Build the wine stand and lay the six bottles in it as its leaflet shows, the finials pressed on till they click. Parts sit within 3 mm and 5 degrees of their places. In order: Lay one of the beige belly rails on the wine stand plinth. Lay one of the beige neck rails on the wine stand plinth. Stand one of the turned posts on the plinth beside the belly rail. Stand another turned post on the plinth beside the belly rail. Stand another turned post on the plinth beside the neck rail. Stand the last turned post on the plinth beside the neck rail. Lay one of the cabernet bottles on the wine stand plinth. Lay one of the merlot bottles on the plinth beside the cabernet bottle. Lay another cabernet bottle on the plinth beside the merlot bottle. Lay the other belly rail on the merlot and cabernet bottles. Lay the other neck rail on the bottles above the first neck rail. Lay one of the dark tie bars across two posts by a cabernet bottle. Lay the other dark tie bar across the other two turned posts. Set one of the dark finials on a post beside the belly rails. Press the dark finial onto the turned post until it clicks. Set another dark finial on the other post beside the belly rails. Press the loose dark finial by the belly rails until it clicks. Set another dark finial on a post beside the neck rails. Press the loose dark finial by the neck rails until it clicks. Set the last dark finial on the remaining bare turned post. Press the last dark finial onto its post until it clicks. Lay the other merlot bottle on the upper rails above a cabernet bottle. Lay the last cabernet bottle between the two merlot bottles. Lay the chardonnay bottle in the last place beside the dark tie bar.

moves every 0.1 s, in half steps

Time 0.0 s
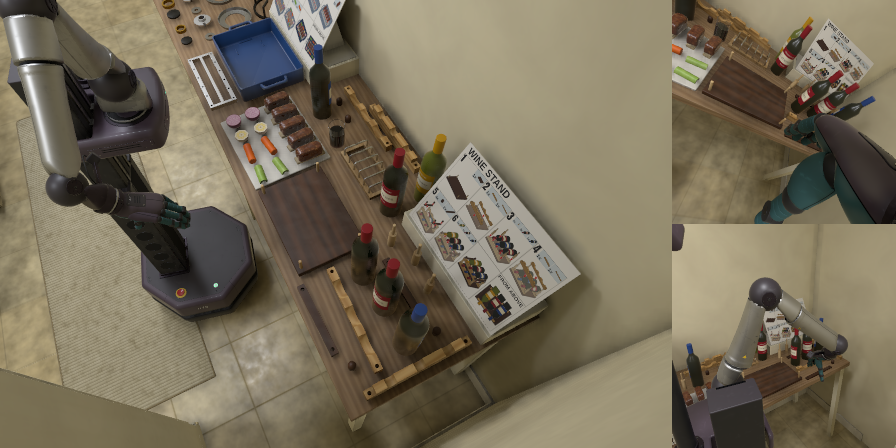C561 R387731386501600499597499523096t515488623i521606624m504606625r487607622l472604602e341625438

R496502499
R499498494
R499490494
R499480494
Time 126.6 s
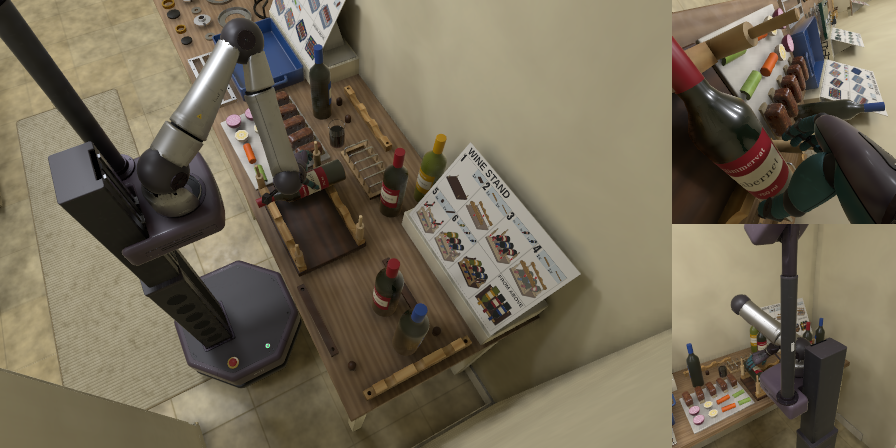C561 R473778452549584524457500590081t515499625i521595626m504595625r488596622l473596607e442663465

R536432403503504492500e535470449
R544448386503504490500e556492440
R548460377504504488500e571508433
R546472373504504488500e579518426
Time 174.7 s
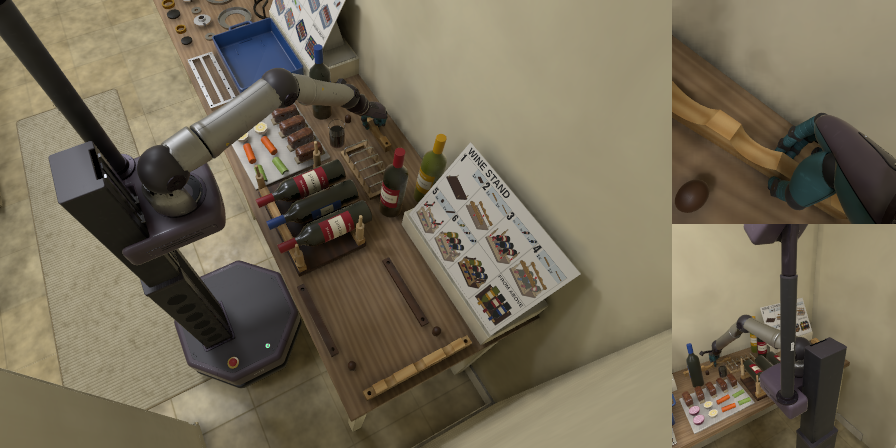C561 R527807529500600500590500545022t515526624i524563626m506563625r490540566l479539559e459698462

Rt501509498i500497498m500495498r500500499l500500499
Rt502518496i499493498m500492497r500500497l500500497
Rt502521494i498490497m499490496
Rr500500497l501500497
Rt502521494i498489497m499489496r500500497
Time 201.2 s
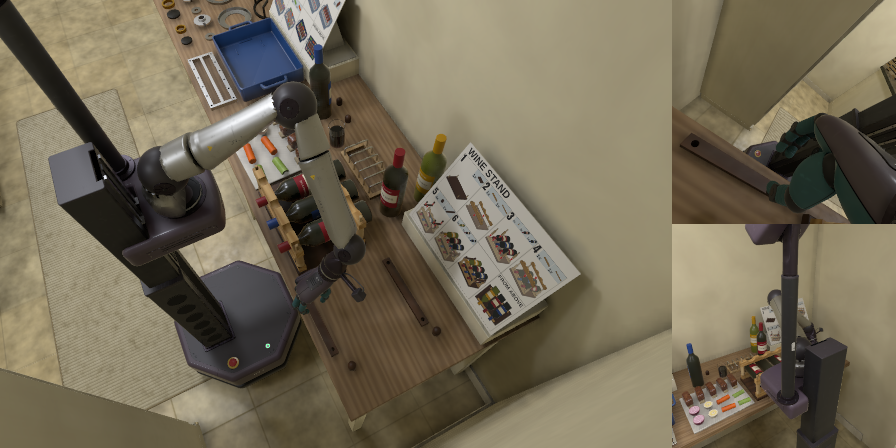C561 R479784348499600500411499454038t515521624i523573625m507574626r490540566l479539559e474671419

R503544485500500497500
hold
hold
hold
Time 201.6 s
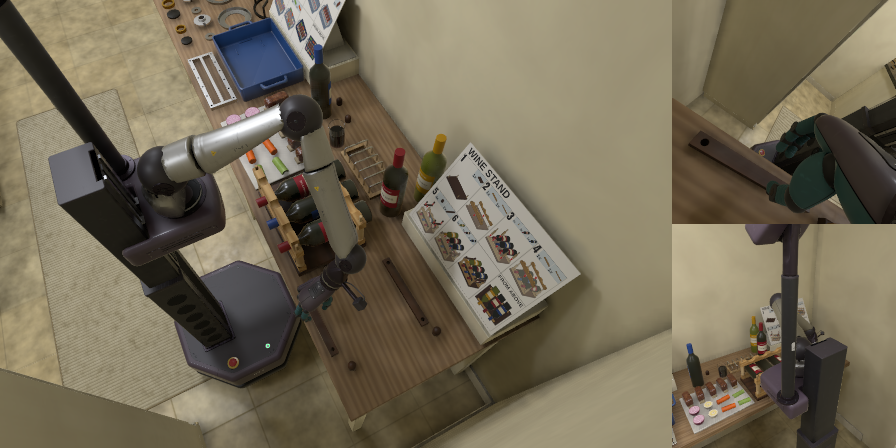C561 R480790346500600500411500454038t515521624i523573625m507574626r490540566l479539559e476676417

hold
hold
hold
R496498502
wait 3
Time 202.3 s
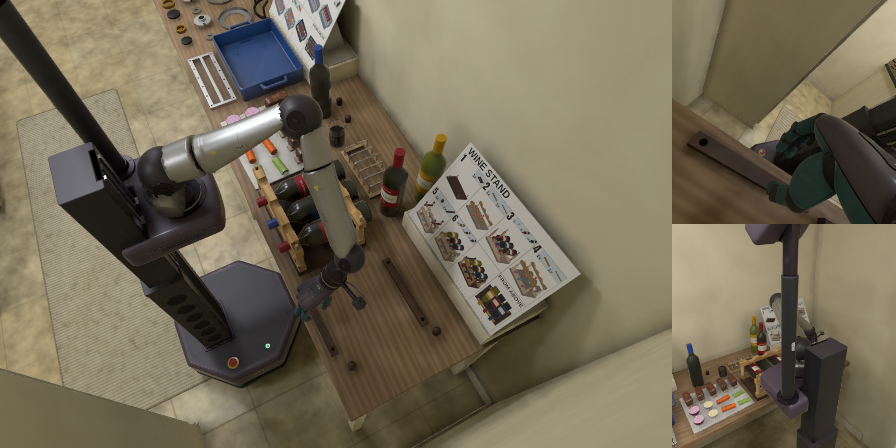C561 R480790346500600500411500454038t515521624i523573625m507574626r490540566l479539559e476675417

hold
R497520500
R497542500
R497570500
R498582499
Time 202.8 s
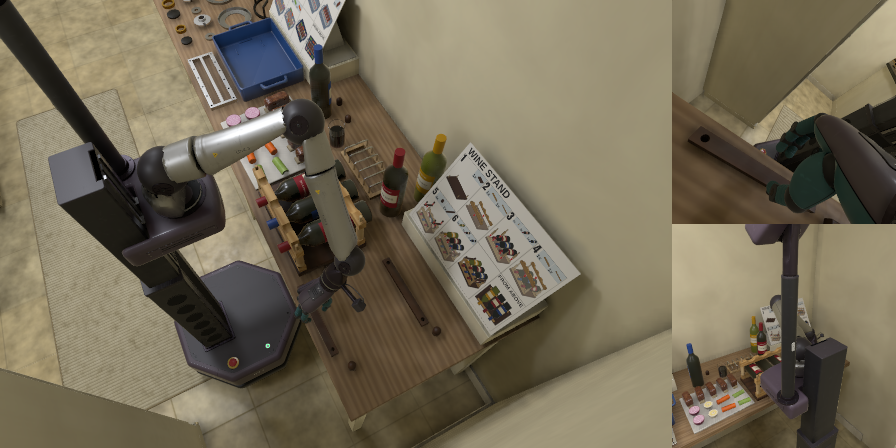C561 R480796346500600500411500454038t515521624i523573625m507574626r490540566l479539559e477680416

R498578499
R498560499
R497536500
hold
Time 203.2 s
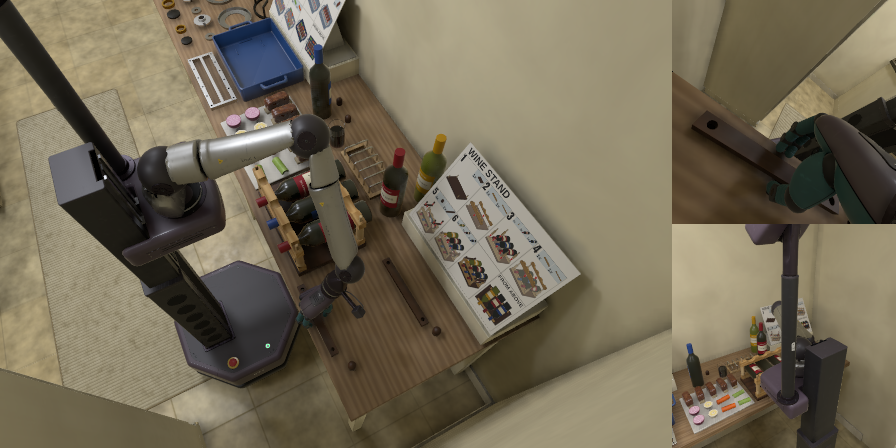C561 R480807346500600500411500454038t515521624i523573625m507574626r490540566l479539559e480688414

hold
hold
Rt500505500i500495500m500495500
hold
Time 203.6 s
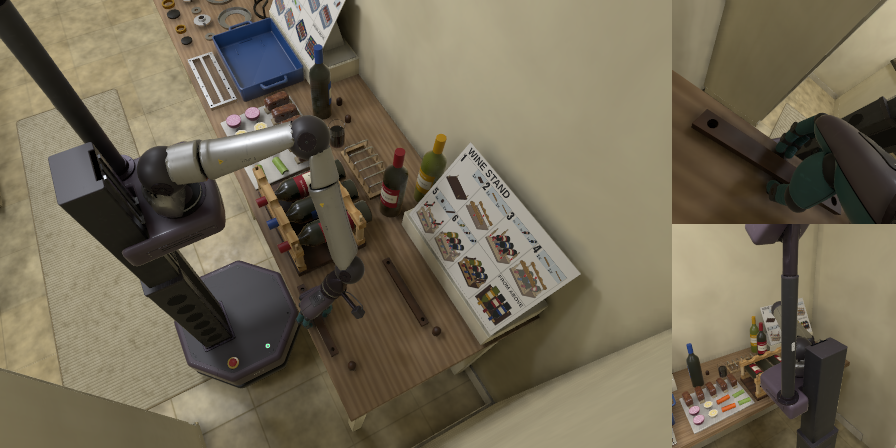C561 R479807346500600500411500454034t515523624i523572626m507571625r490540566l479539559e480689414

Rt500505500i500495500m500495500
Rt500504500i500494500m500495500
Rt500504500i500494500m500495500
Rt500504500i500493500m500495500
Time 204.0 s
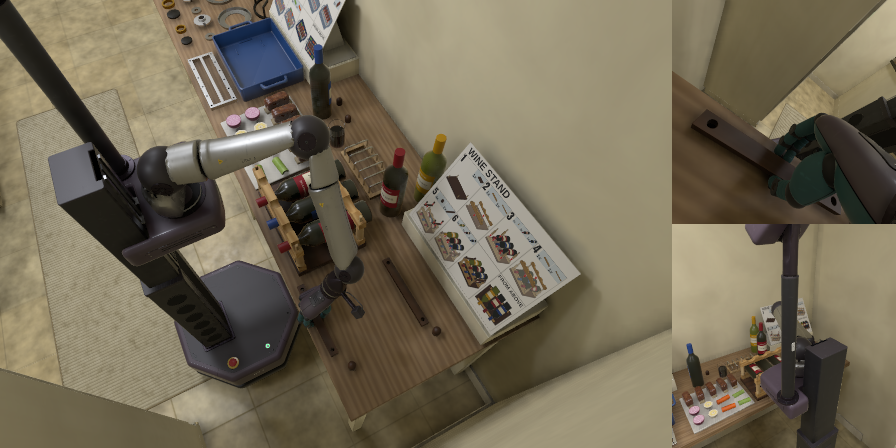C561 R479807346500600500411500454024t515527624i524567626m507565625r490540566l479539559e480689414

Rt500504500i500493499m500495500
Rt500499500i500492499m499500500
Ri500495500
Rt501508498i499496499m500495498
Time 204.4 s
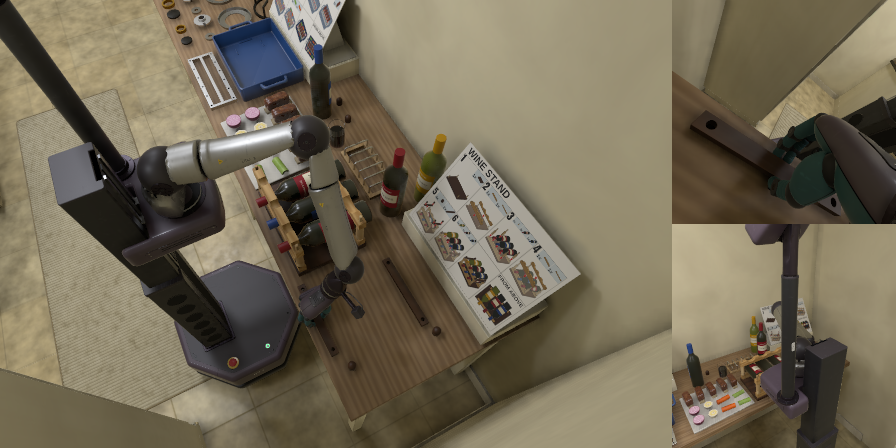C561 R479807346500600500411500454022t515526625i524563626m506564626r490540566l479539559e480689414

Rt501517496i499494498m500492497r500500497l500500498
Rt502522493i498491496m500490496
Rt502520494r500500497l501500497
Ri498490497r500500497
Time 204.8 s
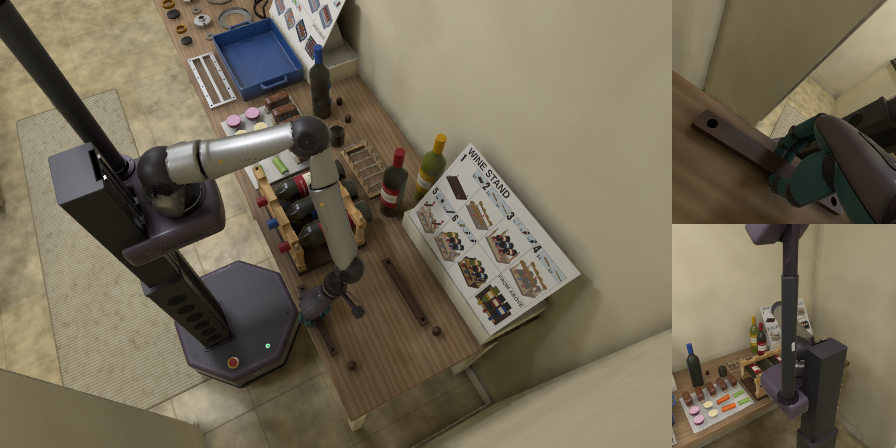C561 R479807346500600500411500454019t515529624i524563625m507563625r490540562l479540556e480689414

Rr500500497l501500498
Rr500500497l500500498
hold
Rr500501497l500500498
R499502502
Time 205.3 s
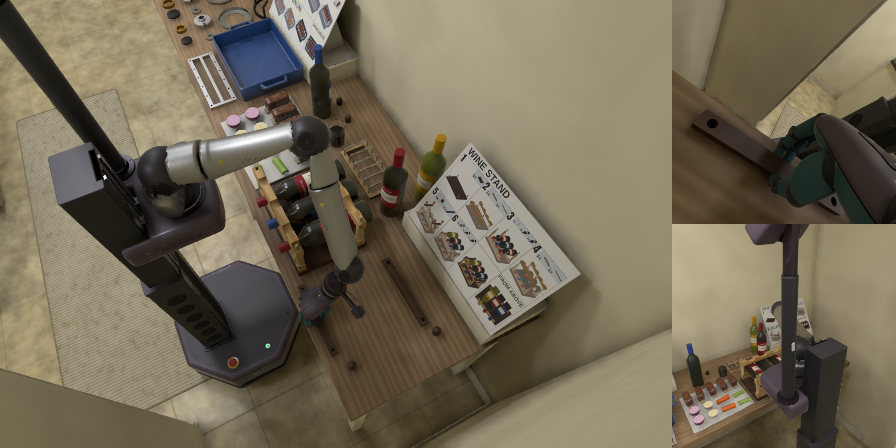C561 R479807346500600500411500454019t515529624i524563626m507563625r490540559l479540554e480689414

R499492502l500501498
R499476502
R497456500i499490497m499490496r499501499
R498438499
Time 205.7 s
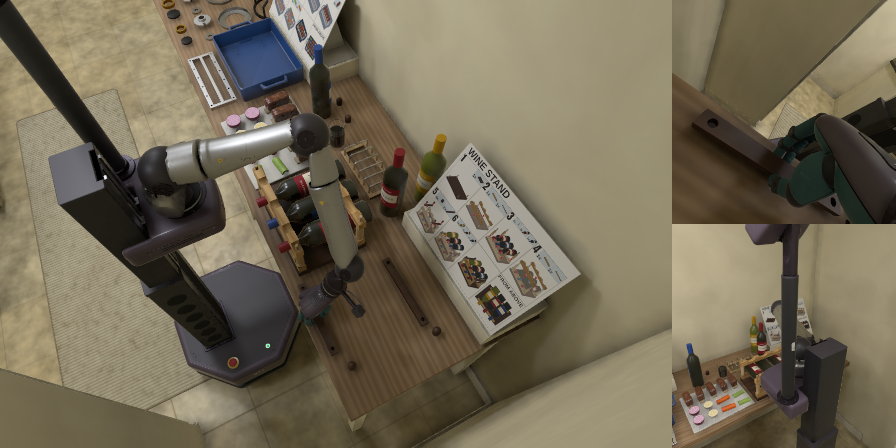C561 R480804346500600500411500454019t515529624i524563626m506563625r490541557l479541552e479686415

R500416500501494498500r500501499l500501499
R503394502501488498500
R505382506503476500500e461402526
R509384509503466500500t501519494r499501499
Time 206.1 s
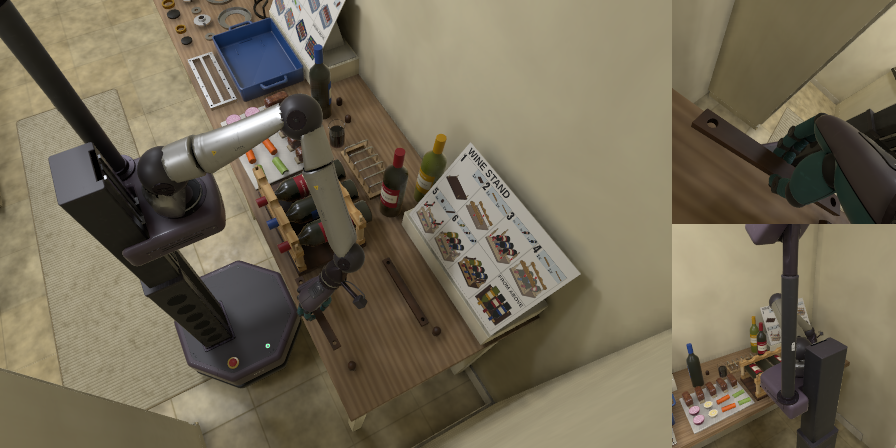C561 R480789347501600501414501449019t515529624i524563626m506563625r490542556l478542551e475674418

R512398511504458501500
R515414511504454501500
R516428512504452501500
R517436515503452500500
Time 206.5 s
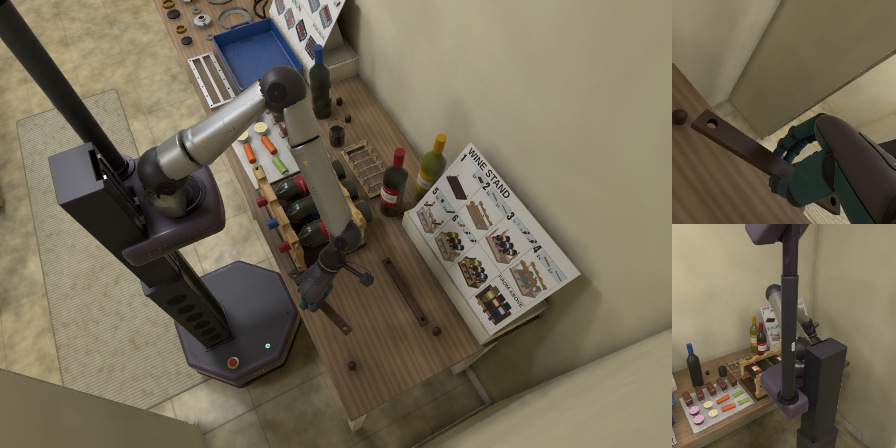C561 R483773348500600504429503429019t515529624i524563626m506563625r490542556l478542551e467660423

R515440521501452498500
R516440526501452496500
R515440533499452494500
R515440543498454493500
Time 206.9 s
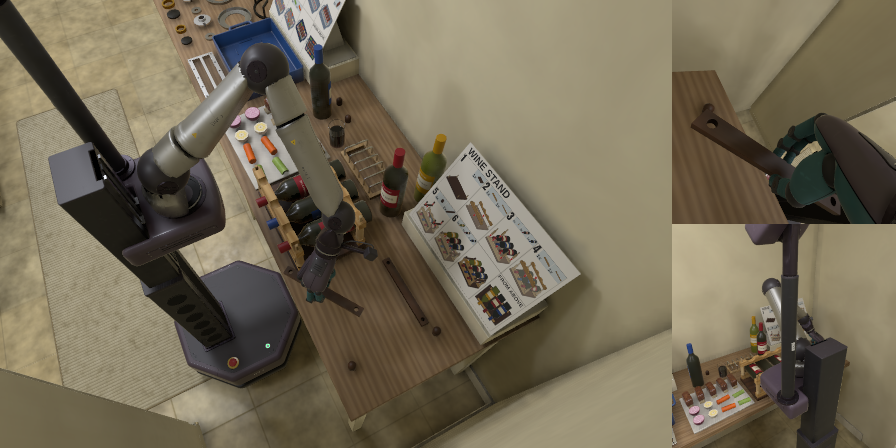C561 R486763352501600504452504413019t515529624i524563626m506563625r490542556l478542551e458650428

R514440552496454492500
R514440562494454488500
R513442571494454488500
R511448577494454488500
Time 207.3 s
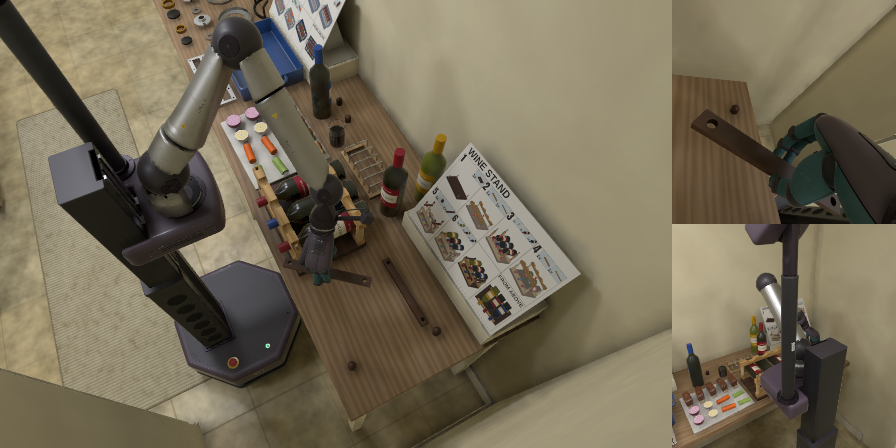C561 R489754362505600502477504403019t515529624i524563626m506563625r490542556l478542551e445641436

R507458579494454491500
R504470580495454494500
R501480580496454499500
R499490579496452502500
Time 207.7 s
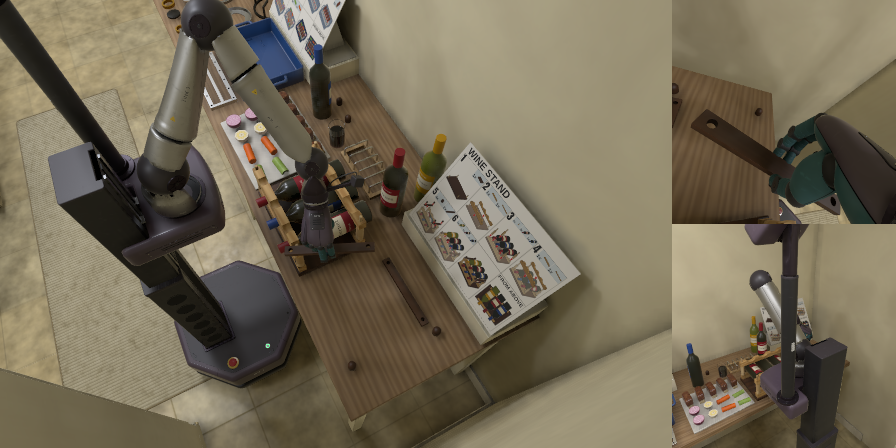C561 R490748375509600501503501400019t515529624i524563626m506563625r490542556l478542551e432635442

R498498578495452506500
R496506576497452508500e457486511
R495520575497454510500
R494538572497456510500
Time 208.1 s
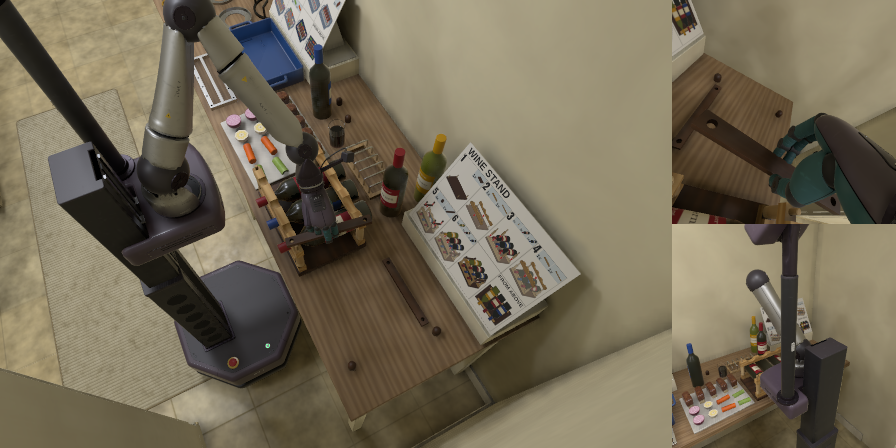C561 R490748389505600501530499405019t515529624i524563626m506563625r490542556l478542551e424633445

R495550558499464509500
R496556536
R498546516
R498528503502496501500
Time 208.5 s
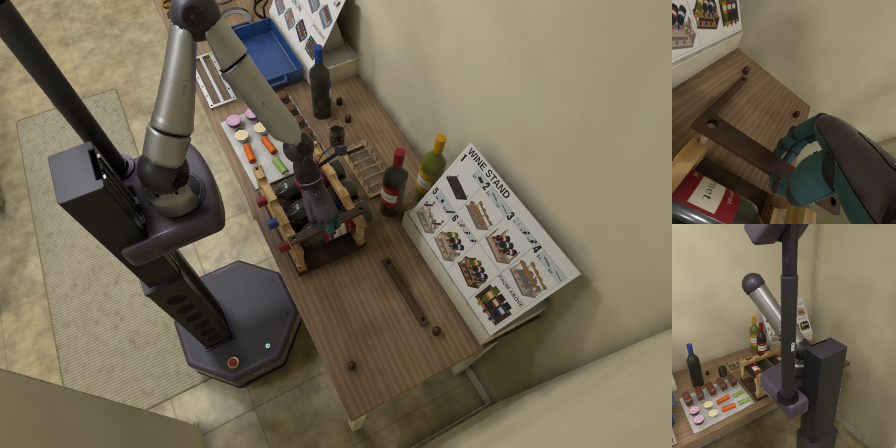C561 R489757396500600500545500410019t515529624i524563626m506563625r490542556l478542551e426637450

R498512499
hold
hold
hold
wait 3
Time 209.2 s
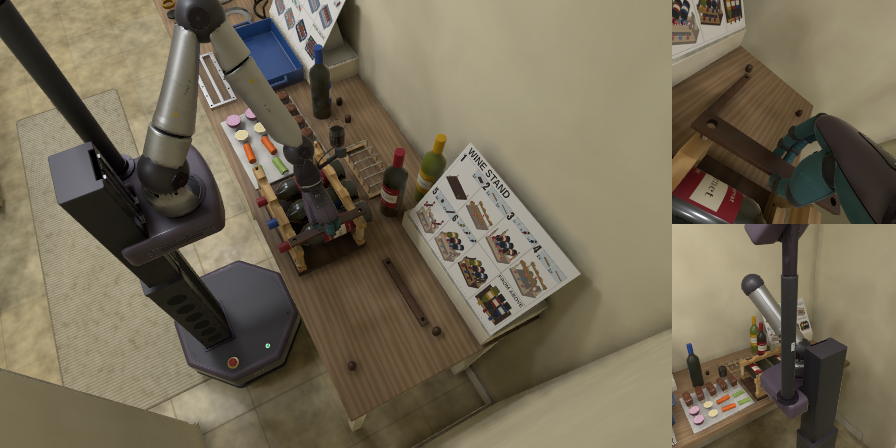C561 R489758397500600500545500411019t515529624i524563626m506563625r490542556l478542551e428638451

R501500496
hold
hold
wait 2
R500506497
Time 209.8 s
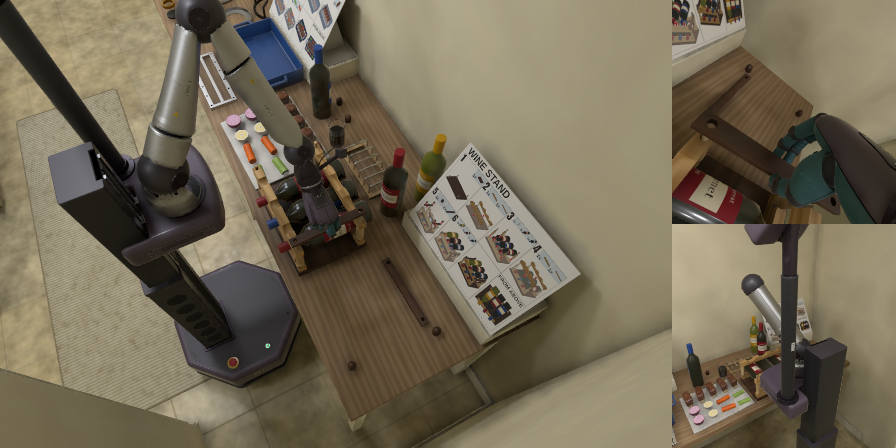C561 R489759396500600500545500411019t515529624i524563626m506563625r490542556l478542551e428638451

R500514497
R501518496500502503500
R501520496
R501516496
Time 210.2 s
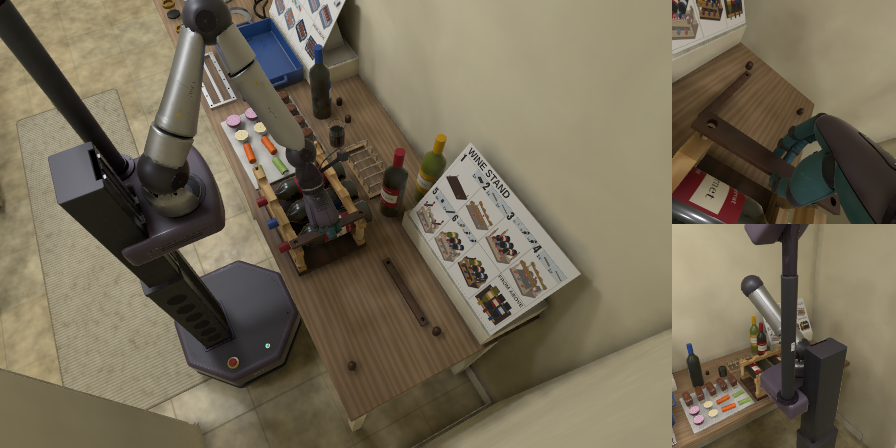C561 R490762396499600501545501411019t515529624i524563626m506563625r490542556l478542551e430640451

R500514497
R498510499
R498510499t503519494r500501500
hold
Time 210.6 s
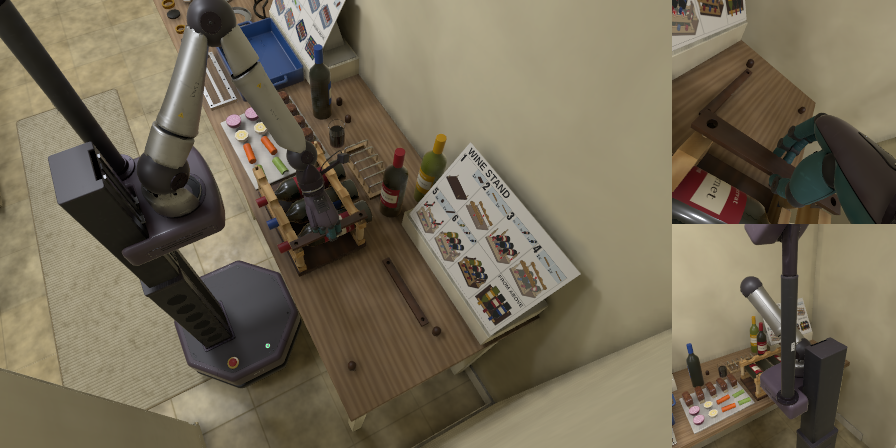C561 R490764396499600501545501411019t515529624i524563626m506563625r490543556l478542551e432642452

hold
hold
hold
R498510496501500498500
R498520496502498497500
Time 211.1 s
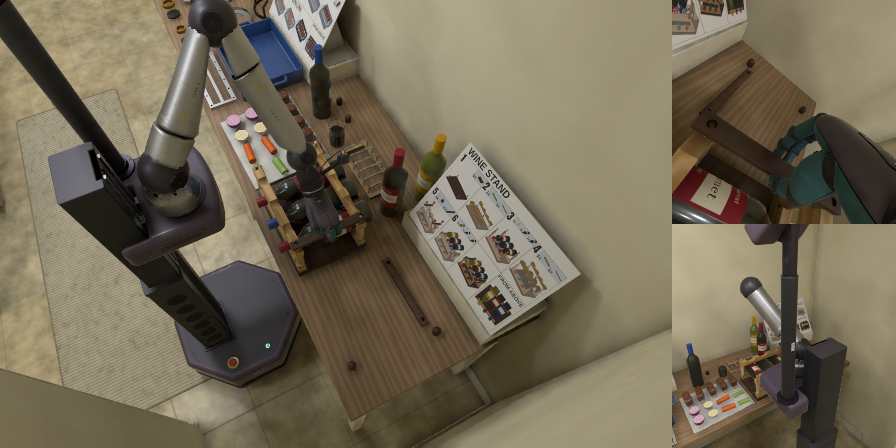C561 R490765396499600501545501411019t515529624i524563626m506563625r490543556l478542551e433642453

R496526495
R497522498
R497514498
hold
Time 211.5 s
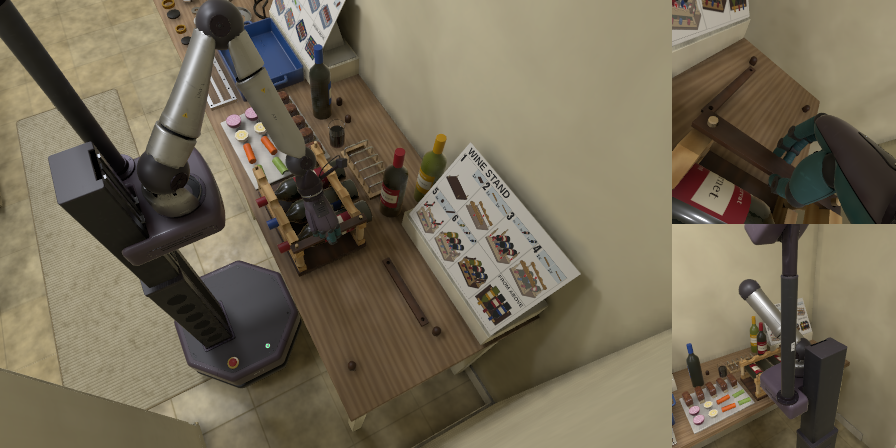C561 R489768396500600501546501411019t516529624i524563626m506563625r490543556l478542551e435646454

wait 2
Rt501514496i499493498m500492497
Rt500505499i500498499m500497499
Rt500499500i500501500m500501500
Rt500497500i500503500m500503500
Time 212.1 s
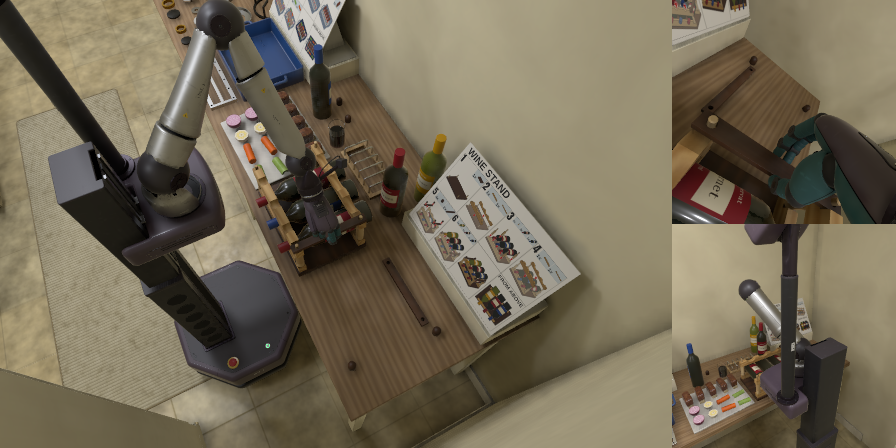C561 R489768396500600501546501411021t515527625i524564626m506563625r490543556l478542551e435646455

Rt500496500i500505500m500505500
Rt500492500i500509500m500509500r500498504l500499504
Rt500496500i499507500m500507500r500499503l500499503
Ri499503500r500498506l501498506
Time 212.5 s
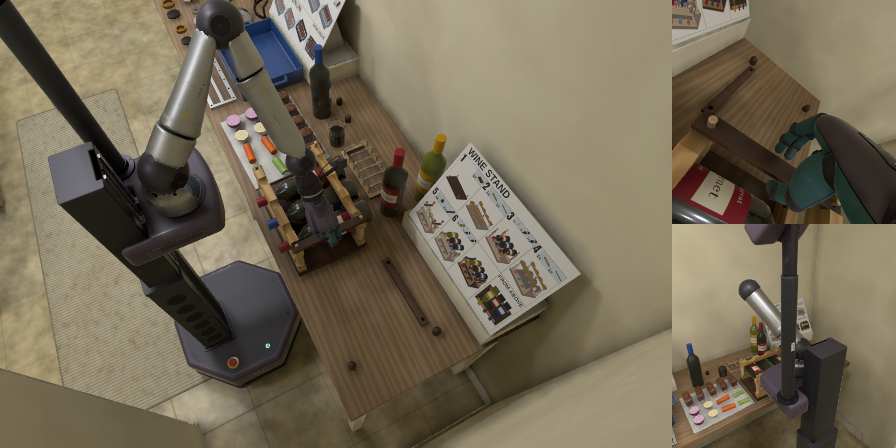C561 R489768396500600501546501411036t515521625i524572626m506572625r490542559l478541554e435646454

Rr500499504l500500503
Rr500500504l500500503
Rr500500502
Rr500500502
Rr500500502l501500501
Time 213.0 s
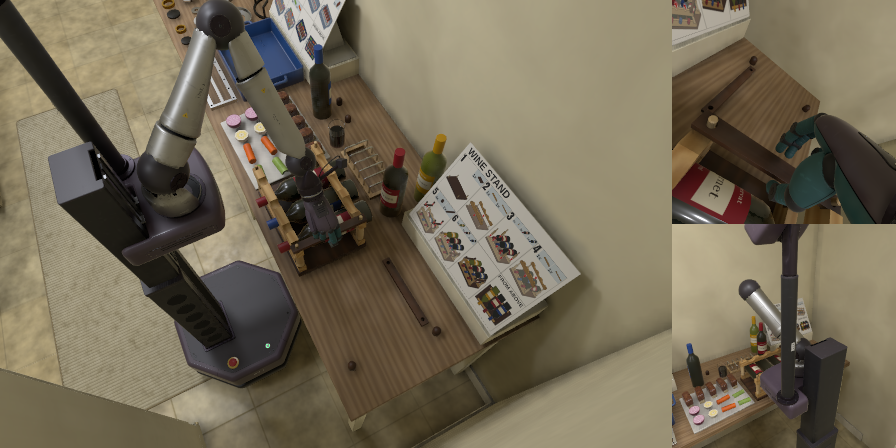C561 R489768396500600501546501411036t515521624i523572626m506573625r490541565l478540558e435646454

Rr500500502
hold
Rr500499501l500499501
hold
R500490497t500499500i500501500
R500472497
R502450497
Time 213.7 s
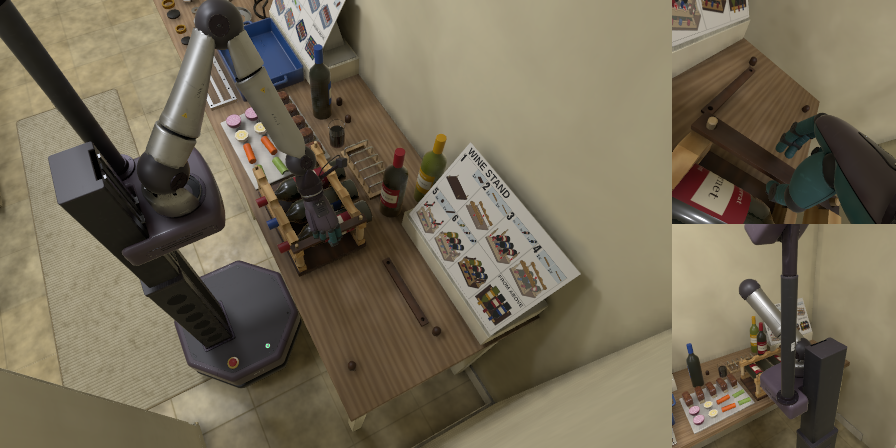C561 R489767396500600501545501411037t515521624i523573626m506573625r490540566l478539560e434645454

R505430496501496498500
R516426492501486496500
R534436488501474491500
R550456482501462488500
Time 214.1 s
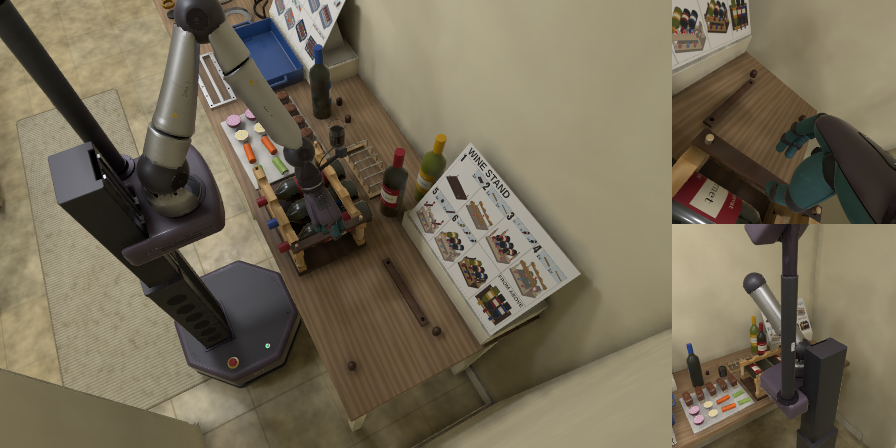C561 R492756395502600502551501414038t515520624i523573626m506573625r490540566l478539560e428636448

R558476478499458487500
R560492475499454487500
R560502472500452490500
R560510469499452492500
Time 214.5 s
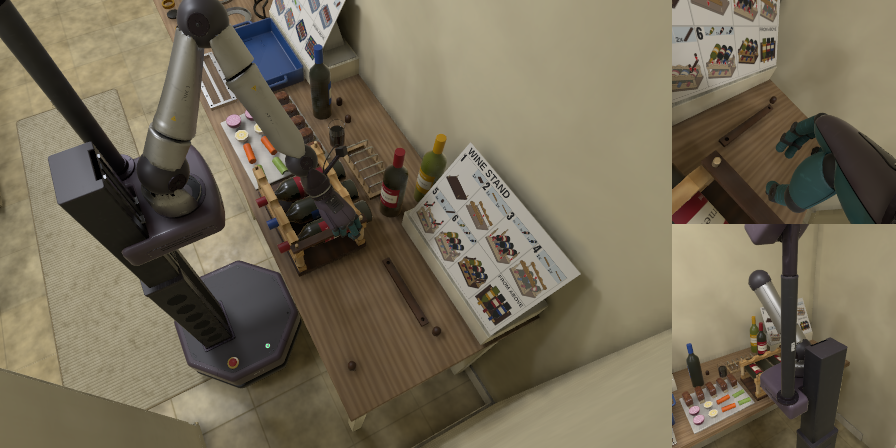C561 R502753392508600503571497430038t515520624i523573626m506573625r490540566l478539560e432635442

R559516466499452494500
R558520465498452496500e568518443
R558524465498452496500e568524441
R556526464498452496500e568530441
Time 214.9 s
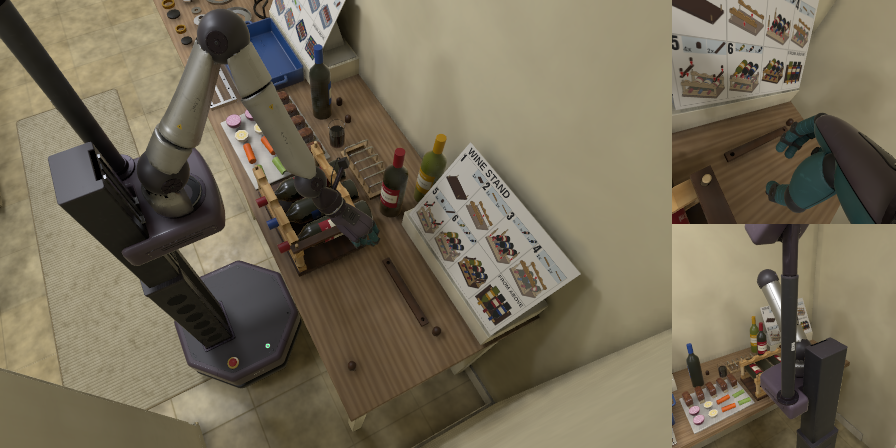C561 R513756387509600504588494452038t515520624i523573626m506573625r490540566l478539560e443637432

R556530464497452498500e568534438
R554530463497452498500e566536437
R554534463497452500500e565542438
R554536463497452500500e564548440
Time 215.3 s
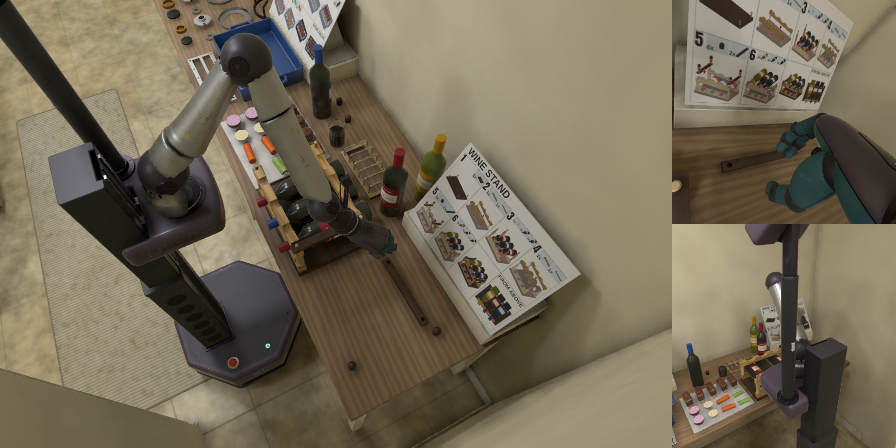C561 R522762381508600505597493478038t515520624i523573626m506573625r490540566l478539560e454643422

R556538464496452502500
R555542466494452501500
R555546466494454501500
R554552467496454502500
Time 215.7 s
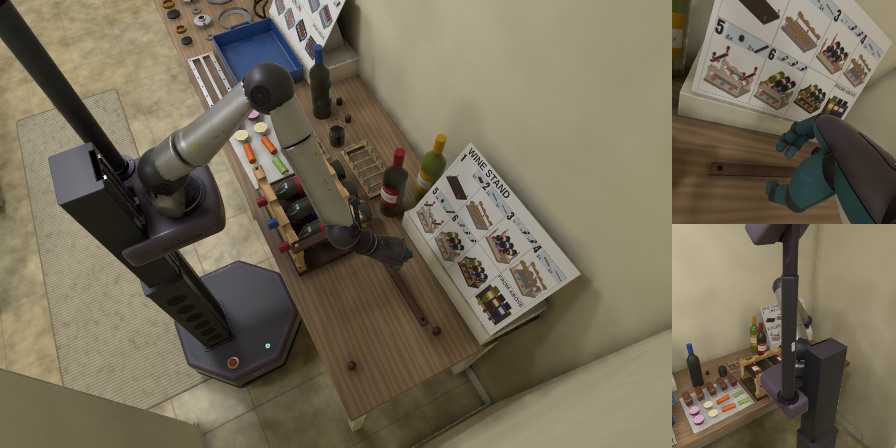C561 R532769375506600504600494506038t515520624i523573626m506573625r490540566l478539560e464653412

R554556467495454504500
R554564467494452505500
R552576469494454505500
R543580475495460506500
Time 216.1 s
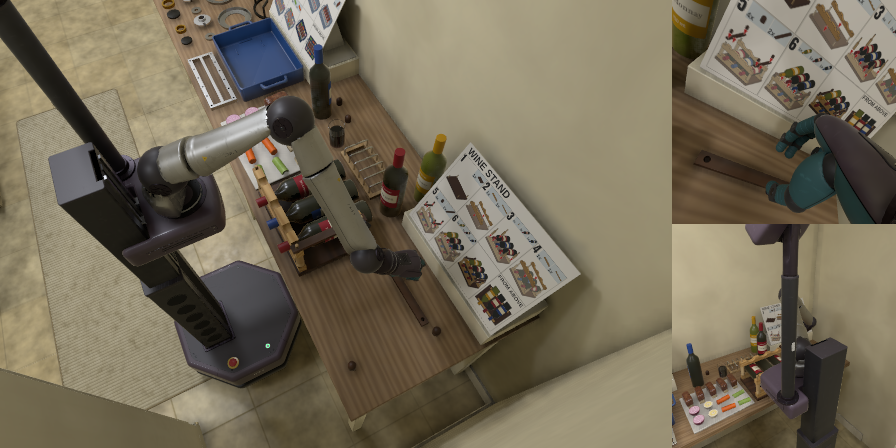C561 R541779370502600502595498533038t515520624i523573626m506573625r490540566l478539560e473667404

R529574481498472503500
R515554489499484502500
R505530496
hold
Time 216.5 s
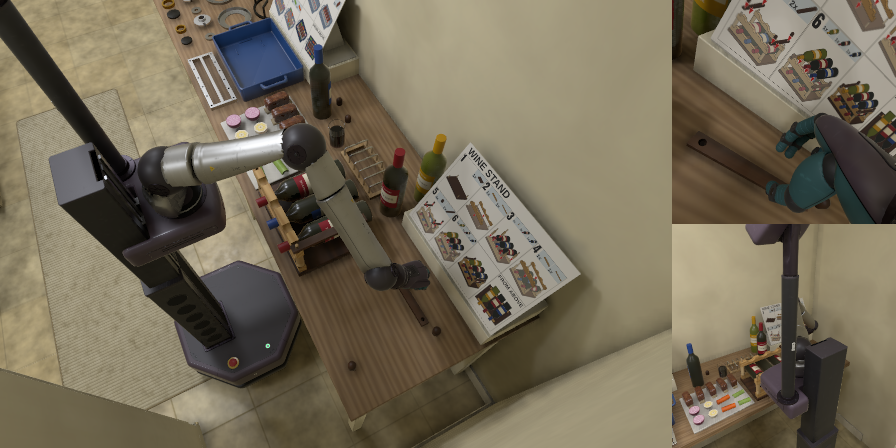C561 R545790367499600501590500544038t515520624i523573626m506573625r490540566l478539560e478678399

hold
hold
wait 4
R496498502
hold
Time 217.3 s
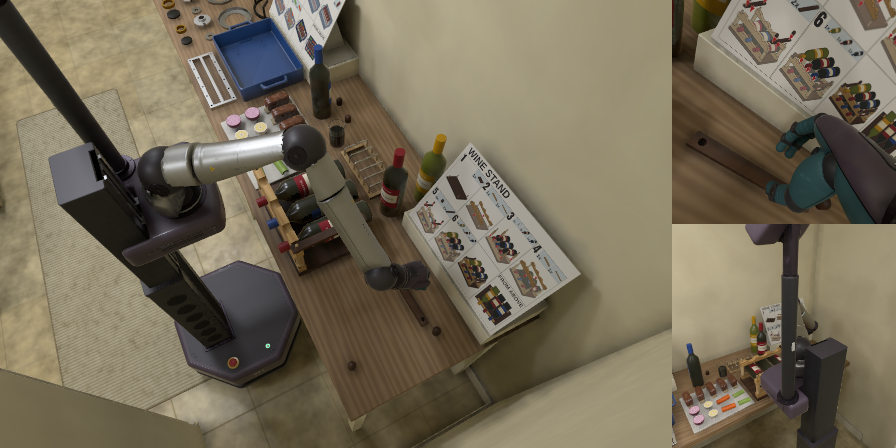C561 R545790367500600501590500544038t515520624i523573626m506573625r490540566l478539560e478679399

hold
R497498500
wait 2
R497518500498500499500
R497540500
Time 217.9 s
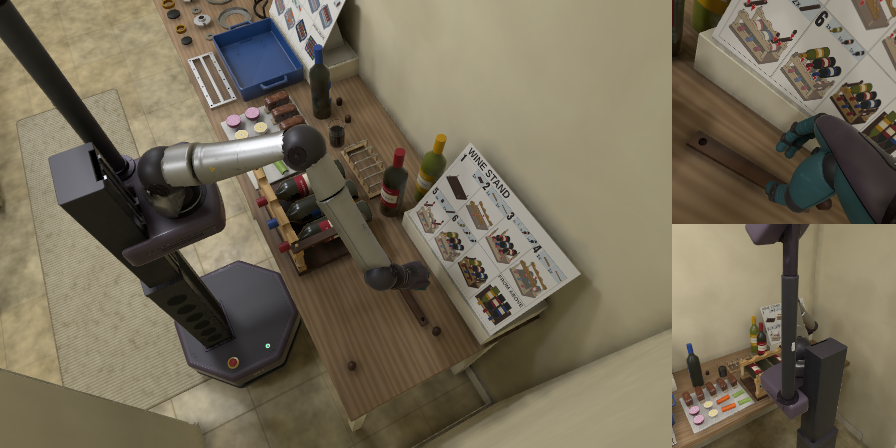C561 R545792368500600500590500544038t515520624i523573626m506573625r490540566l478539560e478679399

R497568500
R498580499
R497576500
R497560500
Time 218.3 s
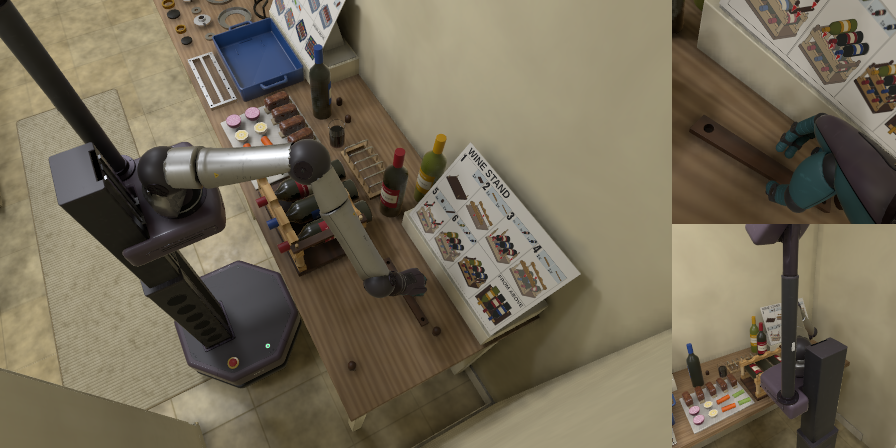C561 R545804367500600500590500544038t515520624i523573626m506573625r490540566l478539560e480688396

R499534502
hold
hold
R497500500
hold
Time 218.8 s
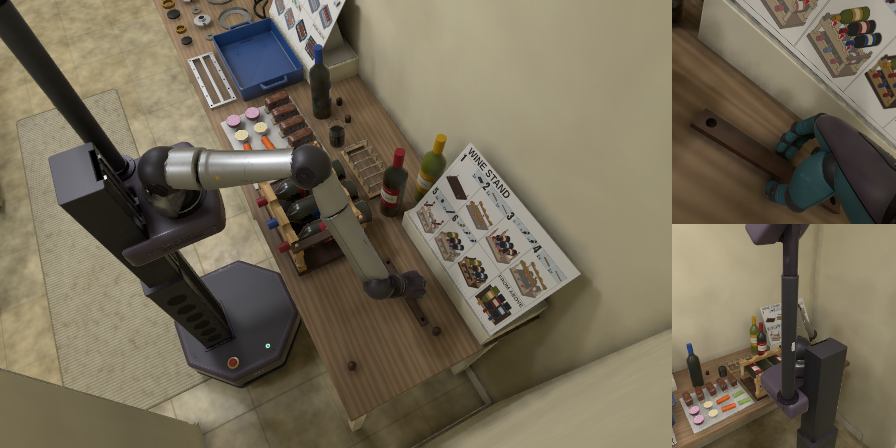C561 R545807367500600500590500544038t515520624i523573626m506573625r490540566l478539560e480691396

hold
Rt500505500i500494500m500495500
hold
Rt500505500i500494500m500495500
Rt500505500i500494500m500495500
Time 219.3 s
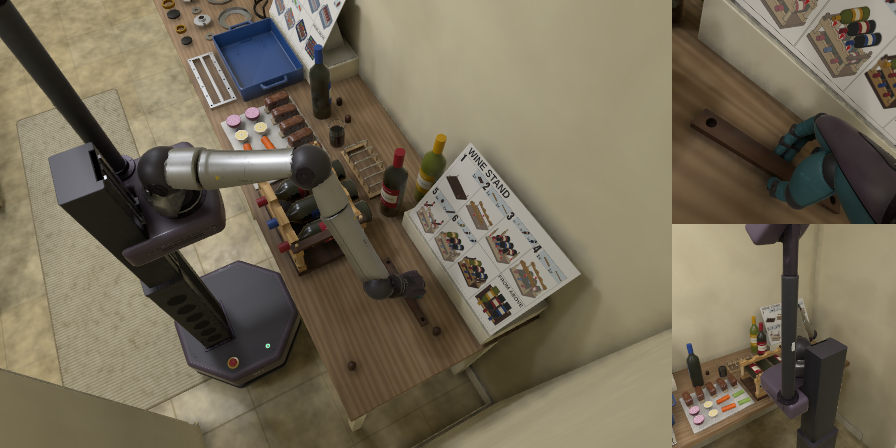C561 R545807367500600500590500544027t515525624i524567626m506567625r490540566l478539560e480691396

Ri500494500m500495500
Rt499505500i500493500m500495500
Rt499500500i500498499m500497500
Rt500507498i499496498m500497498r500500499l501500499
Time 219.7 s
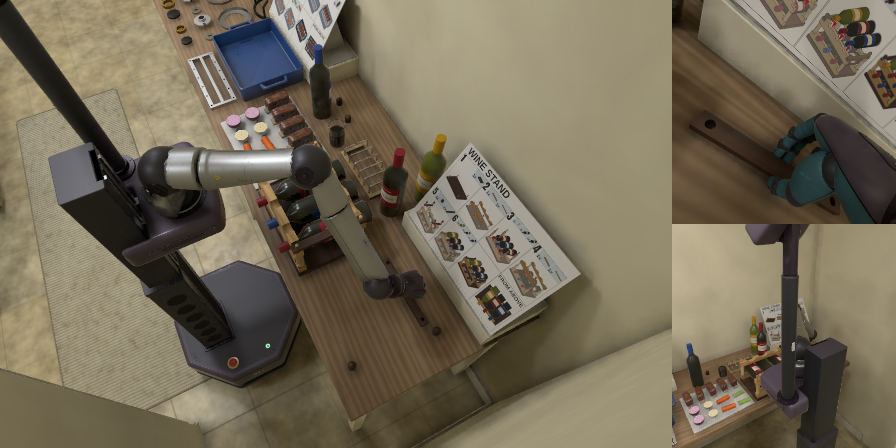C561 R545807367500600500590500544021t515527625i524563626m506563626r490540566l478539560e480691396

Rt501515495i499493497m500495497r500500497l501500497
Rt502521493i499490497m499493496
Rt502519494r500500497l501500497
Rm499492497r500500497
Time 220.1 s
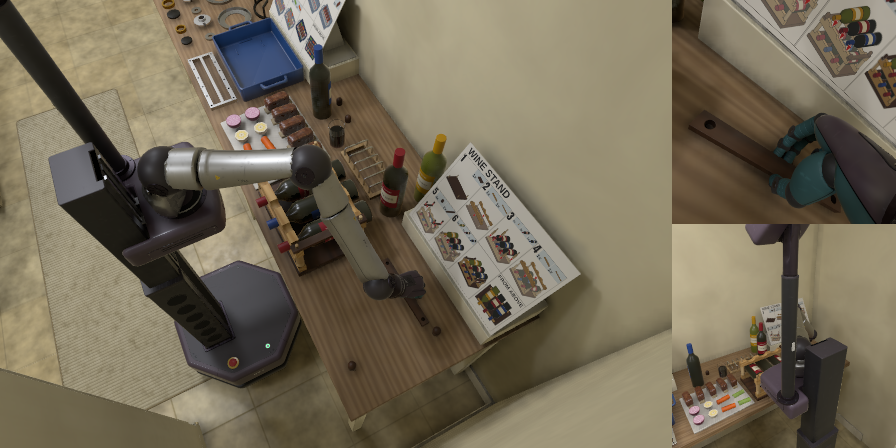C561 R545807367500600500590500544019t515529624i524563625m506563625r490540563l479539556e480691396

Rr500500497l501501498
Rr500500497l500500498
hold
R497498500r500501497l500500498
R497496500
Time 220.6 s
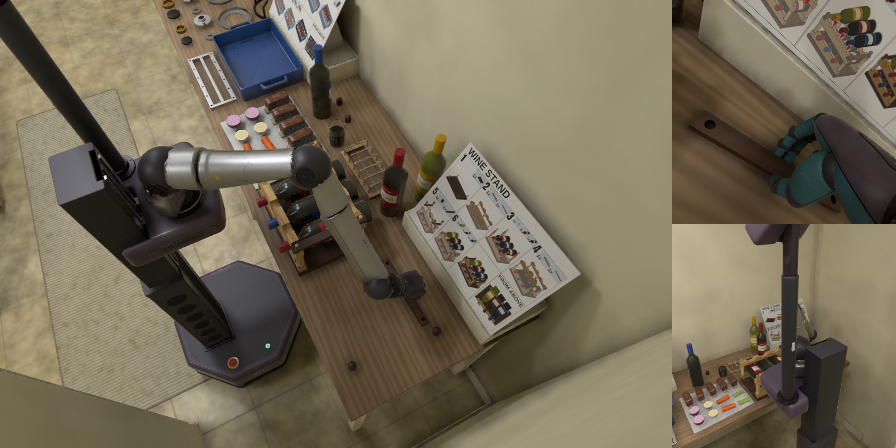C561 R545807367500600500590500544019t515529624i524563625m506563625r490540558l479539553e480691396

R497482500
R497464500i498490497r500501498l500501499
R497442500500498500500
R496426502
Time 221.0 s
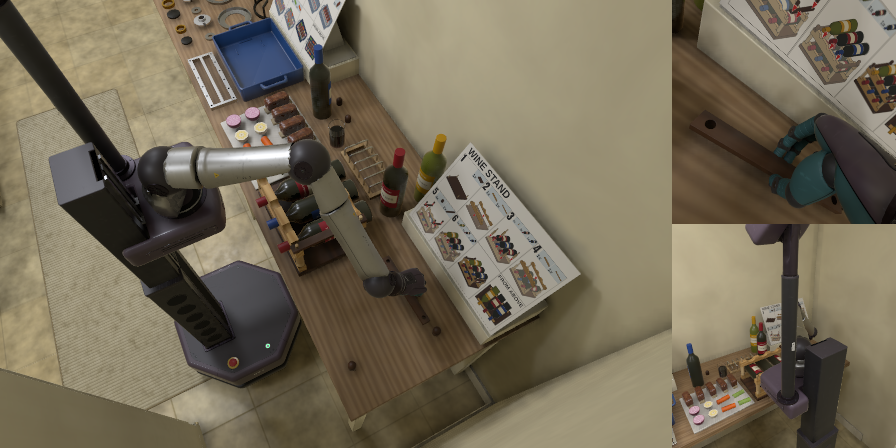C561 R545801367500600500589500545019t515529624i524563625m506563625r490541557l478540552e480688396

R492404504500496500500r499502499l500501499
R487384508500494500500
R475370514500488503500
R466368520500482503500
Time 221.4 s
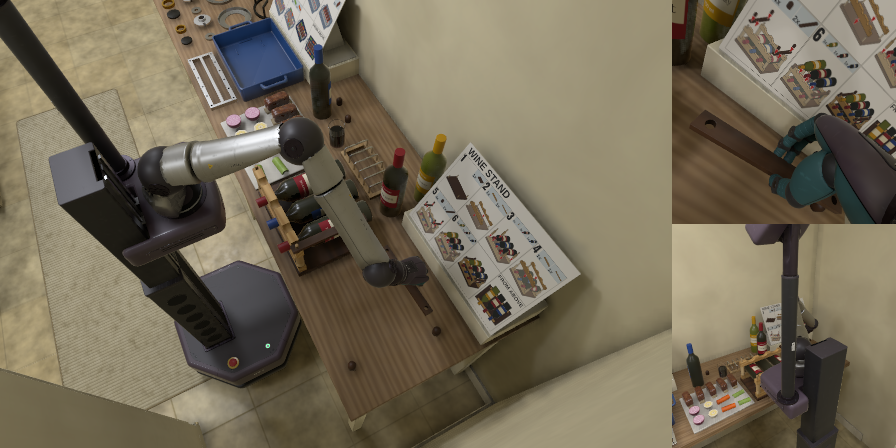C561 R543783369500600500587500549019t515529624i524563625m506563625r490543556l478541551e477675400

R453370527502476504500
R441376534502470504500
R428386544504462505500
R418398552504458505500
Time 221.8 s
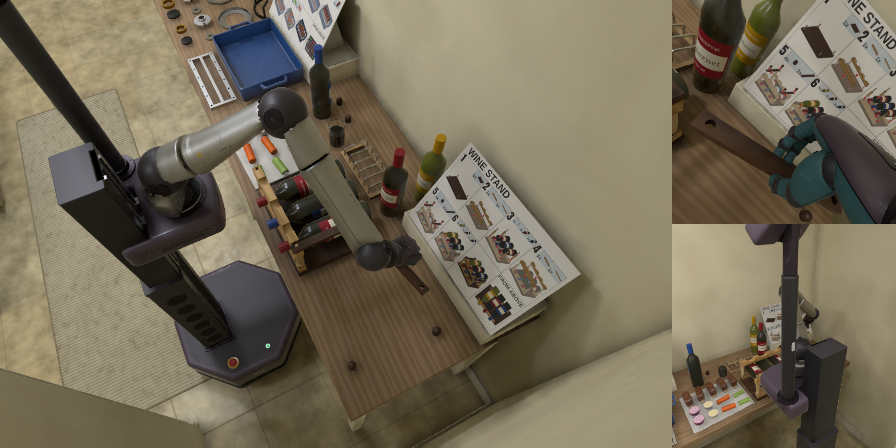C561 R533763375498600501578501563019t515529624i524563625m506563625r490543556l478541551e469659405

R413412565505454504500
R409424574503452502500
R406436588504450501500
R406448595504450501500
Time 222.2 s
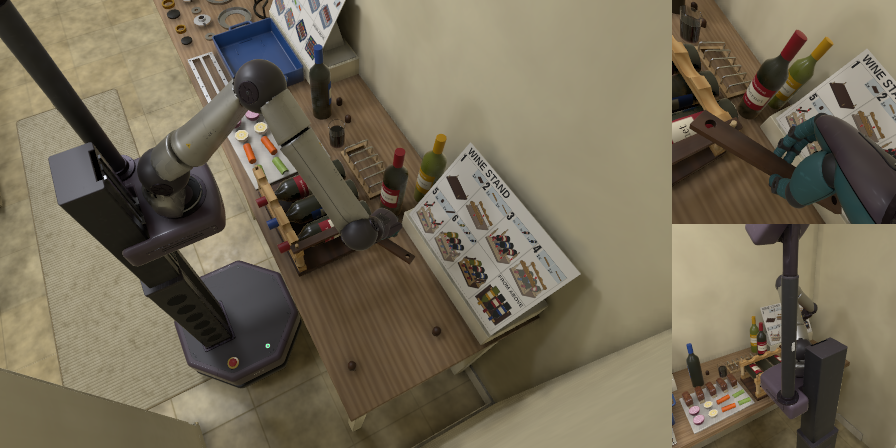C561 R519751387497600502558500581019t515529624i524563625m506563625r490543556l478541551e460647410

R409458602507452500500
R411468606507452500500
R411474608506452499500
R412480611507454498500
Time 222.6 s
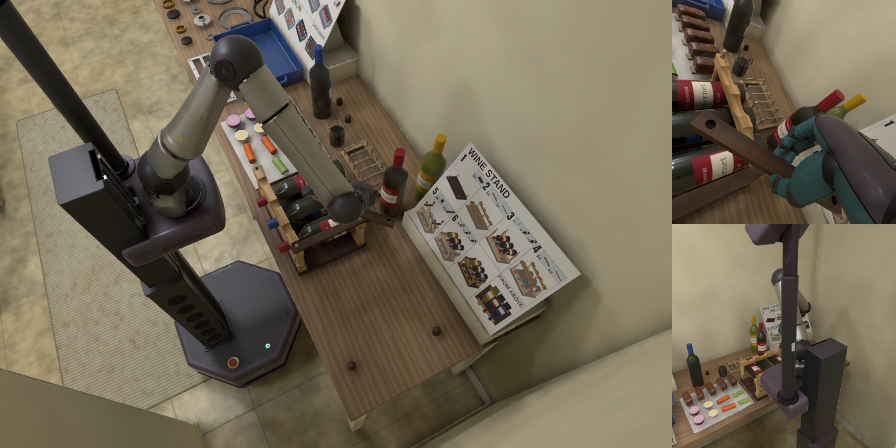C561 R504745404497600504534497594019t515529624i524563625m506563625r490543556l478541551e450638416

R413486612507454498500
R413488612505456496500
R413492612504456498500
R412494611504456498500
